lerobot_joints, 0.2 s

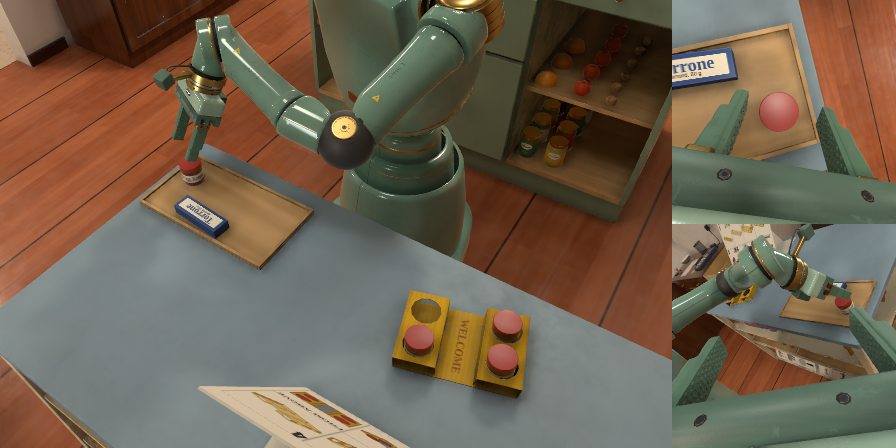R joints 10 65 41 142 -80 75 -13, 373 -224 1093, 41 85 -34, 78 -52 -36, 110. L joints 83 10 -71 101 84 -121 -70, 559 -20 875, 48 -8 -87, -16 -99 0, 62. Torso joints 208. Base. Camera 836 835 1568, -39 -55 -74, -78 62 -4
{"right_j1.pos": 10.3, "right_j2.pos": 64.6, "right_j3.pos": 40.9, "right_j4.pos": 142.0, "right_j5.pos": -79.8, "right_j6.pos": 75.4, "right_j7.pos": -13.5, "right_grip.pos": 100, "left_j1.pos": 83.0, "left_j2.pos": 10.4, "left_j3.pos": -71.5, "left_j4.pos": 100.9, "left_j5.pos": 84.3, "left_j6.pos": -121.0, "left_j7.pos": -69.7, "left_grip.pos": 56, "t1.pos": 208.4, "forward.pos": 0.0, "left.pos": 0.0, "turn_left.pos": 0.0}

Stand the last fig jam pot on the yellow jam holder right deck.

{"right_j1.pos": 10.3, "right_j2.pos": 64.5, "right_j3.pos": 40.9, "right_j4.pos": 141.9, "right_j5.pos": -79.8, "right_j6.pos": 75.5, "right_j7.pos": -13.6, "right_grip.pos": 100, "left_j1.pos": 82.7, "left_j2.pos": 10.7, "left_j3.pos": -71.3, "left_j4.pos": 101.2, "left_j5.pos": 84.0, "left_j6.pos": -120.6, "left_j7.pos": -69.9, "left_grip.pos": 56, "t1.pos": 208.4, "forward.pos": 0.0, "left.pos": 0.0, "turn_left.pos": 0.0}
